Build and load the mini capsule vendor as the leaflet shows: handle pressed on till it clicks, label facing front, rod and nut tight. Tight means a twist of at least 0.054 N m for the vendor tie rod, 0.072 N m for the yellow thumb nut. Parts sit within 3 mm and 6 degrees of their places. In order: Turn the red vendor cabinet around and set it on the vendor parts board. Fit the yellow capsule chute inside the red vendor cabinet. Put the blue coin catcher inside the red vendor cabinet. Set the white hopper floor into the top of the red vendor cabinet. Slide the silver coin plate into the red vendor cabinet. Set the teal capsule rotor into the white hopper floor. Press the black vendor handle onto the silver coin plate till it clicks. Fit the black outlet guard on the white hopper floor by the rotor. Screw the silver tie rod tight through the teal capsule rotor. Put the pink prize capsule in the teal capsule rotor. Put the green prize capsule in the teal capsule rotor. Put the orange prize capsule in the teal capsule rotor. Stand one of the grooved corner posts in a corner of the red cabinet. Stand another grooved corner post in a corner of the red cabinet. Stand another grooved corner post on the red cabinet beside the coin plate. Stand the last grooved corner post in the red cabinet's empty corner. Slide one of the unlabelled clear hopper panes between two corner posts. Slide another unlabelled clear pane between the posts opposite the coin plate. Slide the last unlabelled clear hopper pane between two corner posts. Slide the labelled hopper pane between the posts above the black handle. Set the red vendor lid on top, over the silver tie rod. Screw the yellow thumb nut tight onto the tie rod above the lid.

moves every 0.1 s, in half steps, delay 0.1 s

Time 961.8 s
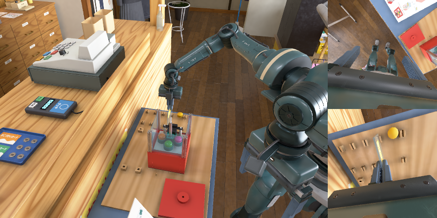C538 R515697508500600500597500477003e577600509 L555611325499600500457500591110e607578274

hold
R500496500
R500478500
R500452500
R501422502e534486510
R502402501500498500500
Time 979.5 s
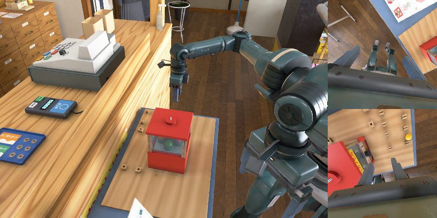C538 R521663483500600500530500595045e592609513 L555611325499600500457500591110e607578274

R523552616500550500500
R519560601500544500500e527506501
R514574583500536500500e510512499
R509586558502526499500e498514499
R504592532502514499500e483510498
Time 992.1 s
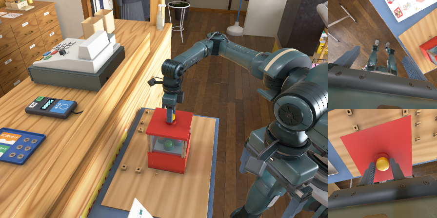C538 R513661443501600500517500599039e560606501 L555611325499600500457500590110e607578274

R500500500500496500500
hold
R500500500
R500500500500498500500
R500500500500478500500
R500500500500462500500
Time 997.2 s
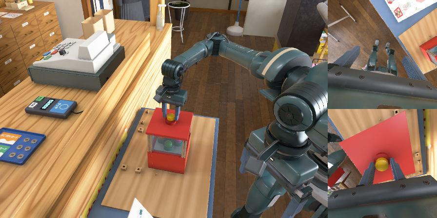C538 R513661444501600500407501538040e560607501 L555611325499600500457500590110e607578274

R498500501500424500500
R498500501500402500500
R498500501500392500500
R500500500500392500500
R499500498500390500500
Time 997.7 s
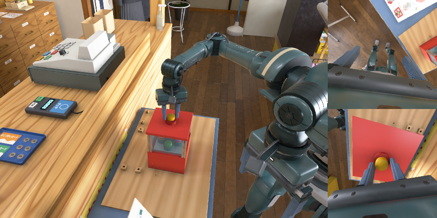C538 R513661444501600500403501478040e560607501 L555611325499600500457500590110e607578274

R499500498500390500500
R498500499500390500500
R498500499498390501500
R499500498498390501500
R500500500500392500500
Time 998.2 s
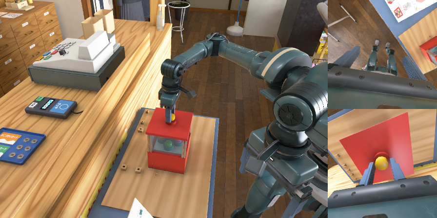C538 R512661444501600500477500403040e560607501 L555611325499600500457500590110e607578274

R499500498500390500500e498494499 Le501500502
R499500498500390500500
R500498500500390500500
R504502499500390500500
R501502498500388500500
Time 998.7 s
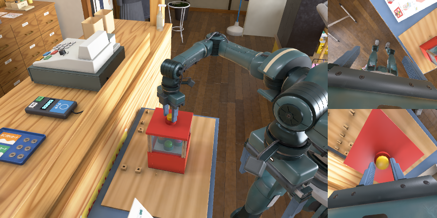C538 R512661443501600500569499428040e560606501 L555611325499600500457500591110e607578274

R502500499500390500500
R502500499500390500500
R502500501500392500500
R501500502500390500500
R500500500500392500500
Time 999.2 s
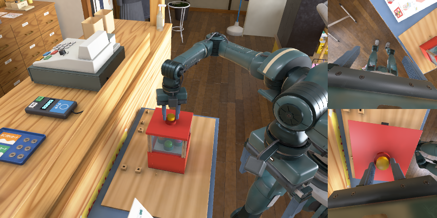C538 R513661443501600500599499512040e560607501 L555611325499600500457500591110e607578274

R502500499500390500500
R502500501500390500500
R501500502500390500500
R501500502499398498500
R500500500499434498500
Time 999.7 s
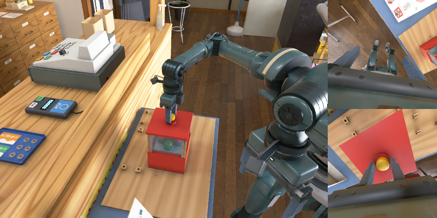C538 R513661443501600500535500594040e560607501 L555611325499600500457500591110e607578274

R500500500
hold
hold
R500500500500478500500
R500500500500458500500
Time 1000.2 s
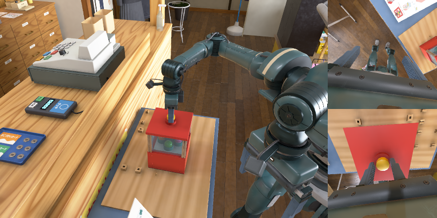C538 R513661443502600500506500600040e560607501 L555611325499600500457500590110e607578274

R500500500500468500500
hold
hold
R500500500500500500461
hold
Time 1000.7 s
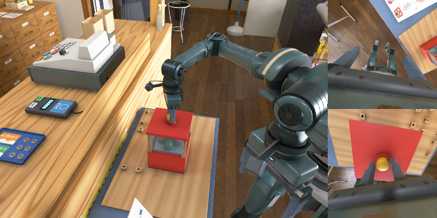C538 R513661443501600500486500599040e560607501 L555611325499600500457500590110e607578274

hold
hold
R500500500500504500500
R500500500500522500500
R499500498500546500500
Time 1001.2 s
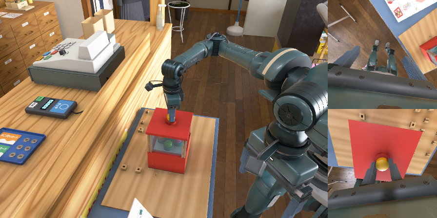C538 R513661444501600500487500599031e560607501 L555611325499600500457500591110e607578274

R499500498500576500500
R499500498500598500500
R499500496500608500500
R499500496500608500500
R499500496500608500500
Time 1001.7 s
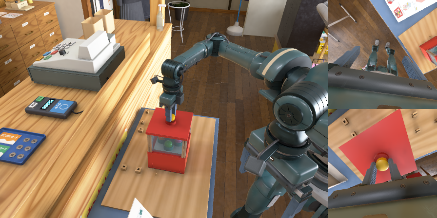C538 R513661444502600500555499583031e560607501 L555611325499600500457500591110e607578274

R499500496500608500500
R497500497500610500500
R497500497500612500500
R497500497500610500500
R495500497500610500500
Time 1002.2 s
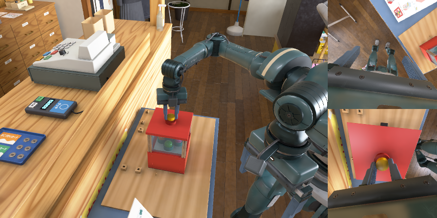C538 R513661444501600500600499498031e560607501 L556611325499600500457500591110e607578274

R495500497500610500500
R495500497500610500500
R496500499500610500500
R496500499500608500500
R496500499500610500500
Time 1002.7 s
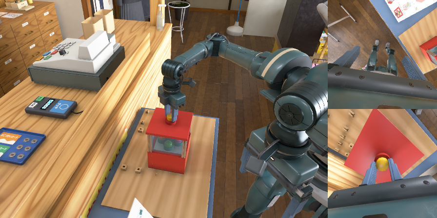C538 R513661444501600500552499415031e560608501 L556611325499600500457500590110e607578274

R496500499500610500500
R496500499500610500500
R496500501500608500500
R496500501501610502500
R496500501501610502500
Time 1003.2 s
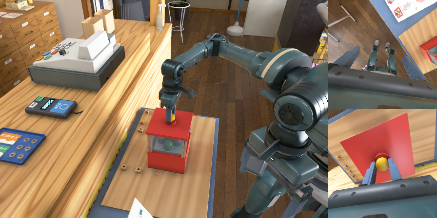C538 R513661444501600500456500410031e560608501 L556611325499600500457500590110e607578274

R496500501500610500500
R499500502500610500500
R499500502500610500500e501492502
R499500502500606500500
R498500501500590500500
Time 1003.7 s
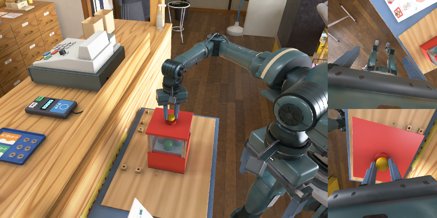C538 R513661444501600500402501479031e561607501 L555611325499600500457500590110e607577274

R498500501500564500500
R500500500500536500500
R501500502500512500514
R499500502500502500509
hold
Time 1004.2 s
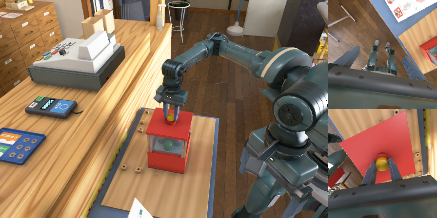C538 R513661444501600500407501538034e561607501 L555611325499600500457500590110e607577274

hold
R501500498500494500500
R499500498500476500500
R500500500500454500500
R499500502500428500500
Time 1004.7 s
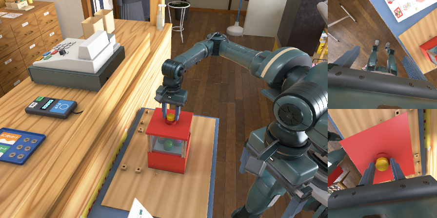C538 R513661444501600500405501531040e561607501 L555611325499600500457500590110e607577274

R498500501500406500500
R498500501500396500500
R500502500500392500500
R500500500500394500500
R499500498501394502500
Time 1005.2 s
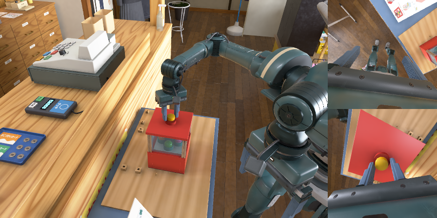C538 R512661444501600500413501451040e560607501 L555611325499600500457500590110e607577274

R498500499501394502500
R499500498500392500500
R499500498500394500500
R499500498500392500500
R499500498500392500500
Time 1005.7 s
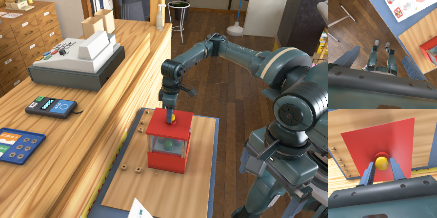C538 R512661444501600500492500400040e560608501 L555611325499600500457500590110e607577274

R499500498500392500500
R499500498500392500500
R502500499500392500500
R502500499500392500500
R502500499500394500500
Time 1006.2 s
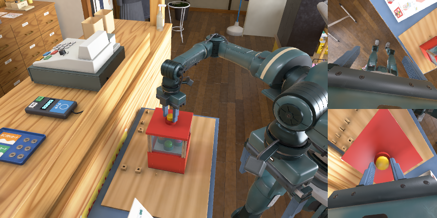C538 R512661443501600500579499438040e560608501 L555611325499600500457500590110e607577274

R502500499500392500500e500492500 Le501500502
R502500499500392500500
R500498500498394501500
R502502501499394498500
R501500502500394500500
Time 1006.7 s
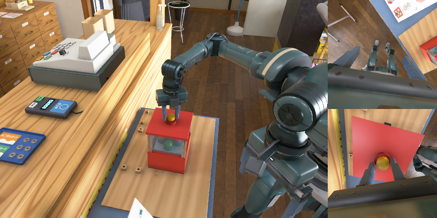C538 R513661443501600500595499531040e560607501 L555611325499600500457500591110e607577274

R500500500500396500500
R502500499500416500500
R502500499500438500500
R501500502500466500500
hold
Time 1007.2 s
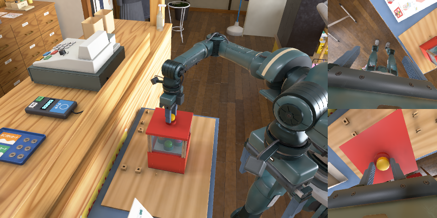C538 R513661443501600500542500591040e560607501 L555611325499600500457500591110e607577274

hold
hold
hold
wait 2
R500500500500500500497
hold
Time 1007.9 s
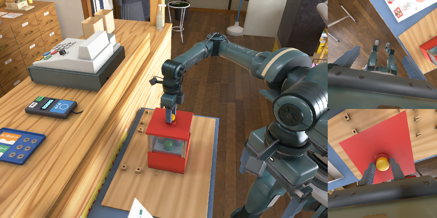C538 R513661443501600500538500593040e560607501 L555611325499600500457500591110e607577274

R500500500500500500497
hold
R500500500500500500497
hold
R499500498500500500497
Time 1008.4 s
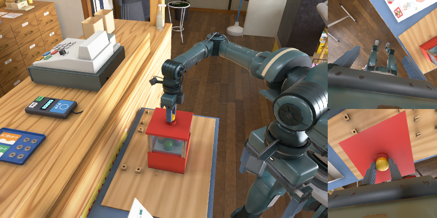C538 R513661444501600500538500593032e560607501 L555611325499600500457500591110e607577274

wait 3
R499500498500524500500
R499500498500550500500
R499500498500578500500
R499500496500600500500
R497500497500612500500
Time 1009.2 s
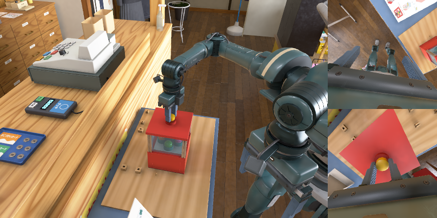C538 R513661444501600500565499576031e560607501 L555611325499600500457500591110e607577274

R497500497500614500500
R497500497500614500500
R497500497500614500500
R497500497500614500500
R496500499500612500500
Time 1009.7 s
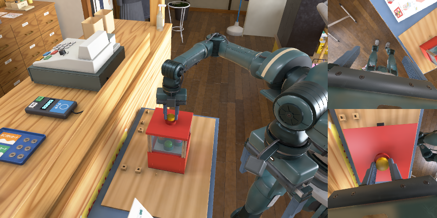C538 R513661443501600500598499482031e560608501 L556611325499600500457500591110e607577274

R496500499500614500500
R496500499500614500500
R496500499498614501500
R496500499499614502500
R496500501501614502500
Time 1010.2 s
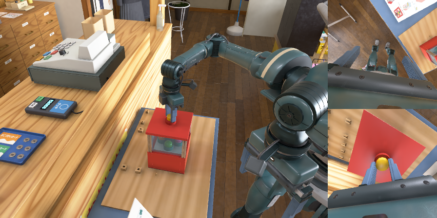C538 R513661444502600500536499407031e560608501 L556611325499600500457500591110e607577274

R496500501500614500500
R496500501500614500500
R498500501500614500500
R498500501500614500500
R498500501500616500500e501492502 Le502500499
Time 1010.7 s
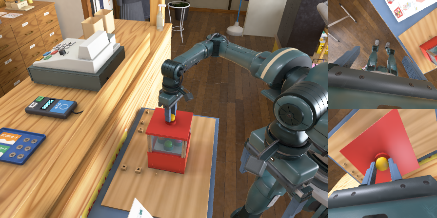C538 R513662444501600500438500422031e560608501 L556611325499600500457500590110e607577274

R500500500500616500500
R500500500501612502500
R500500500500590500500
R500500500500568500500
R498500501500538500500
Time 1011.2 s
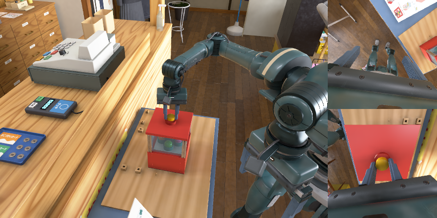C538 R513662444501600500400501507032e561607501 L555611325499600500457500590110e607577274

hold
hold
R498500499500510500490
R498500499500518500490
R498500501500522500490
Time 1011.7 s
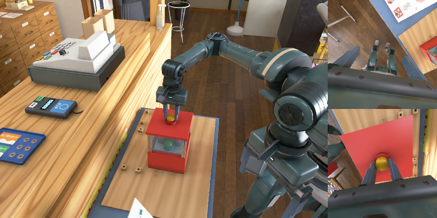C538 R513662444501600500403501524032e561607501 L556611325499600500457500590110e607577274

R498500501500520500500
R498500501500514500500
hold
hold
hold
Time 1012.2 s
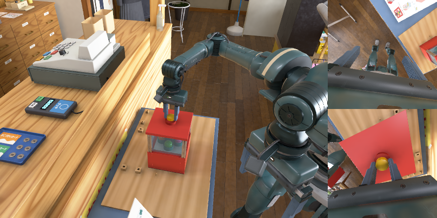C538 R513662444501600500408501538031e561607501 L556611325499600500457500591110e607577274

hold
R498500501500500500514
R498500501500500500508
hold
hold
R500500500500488500500
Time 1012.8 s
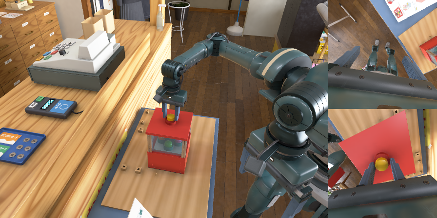C538 R513662444501600500408501538039e560607501 L555611325499600500457500591110e607577274

R500500500500466500500
R500500500500436500500
R500500500500408500500
R498500501500392500500
R498502499500388500500
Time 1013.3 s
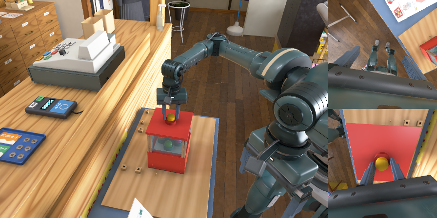C538 R513662444501600500401501485039e560607501 L555611325499600500457500591110e607577274

R498502499500386500500
R499500498500384500500
R500498500498388501500
R500500500498386501500
R499500498500386500500
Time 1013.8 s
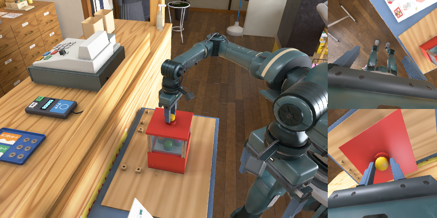C538 R512662444501600499462500407039e560607501 L555611325499600500457500591110e607577274

R499500498500386500500
R499500498500386500500
R499500498500384500500
R501500498500386500500
R502500499498386501500
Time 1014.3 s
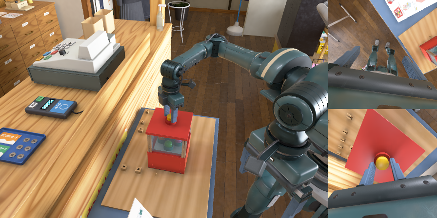C538 R512662443501600500562499421039e560608501 L555611325499600500457500591110e607577274

R502500499498386501500
R502500499500386500500
R502500499500386500500e498494501
R500500500500386500500
R500500500500398500500
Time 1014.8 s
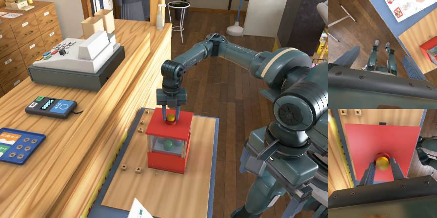C538 R513662443501600500599499514039e560608501 L555611325499600500457500591110e607577274

R502502499500422500500
R500500500500450500500
R501500502500476500500
hold
hold
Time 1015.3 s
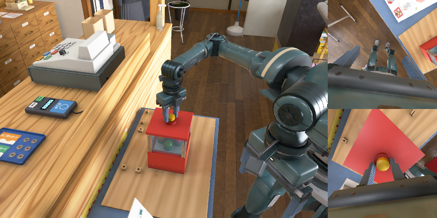C538 R513662443501600500579499561039e560607501 L555611325499600500457500590110e607577274

hold
R500500500500500500497
hold
R500500500500500500497
hold
R499500498500500500497
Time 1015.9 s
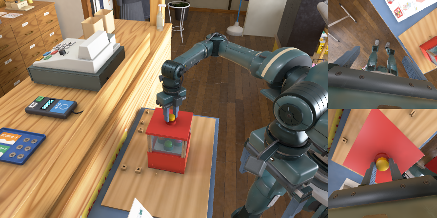C538 R513662443501600500579499561033e560607501 L555611325499600500457500591110e607577274

hold
hold
R499500498498500501497
hold
hold
R498500499500516500500
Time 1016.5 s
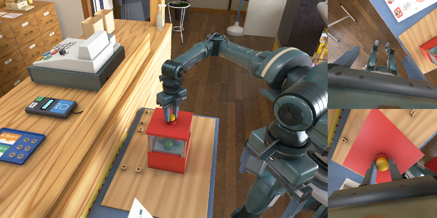C538 R513662443501600500579499561031e560607501 L555611325499600500457500591110e607577274

R498500499500536500500
R497500497500556500500
R497500497500572500500
R497500497500582500500
R497500497499580502500
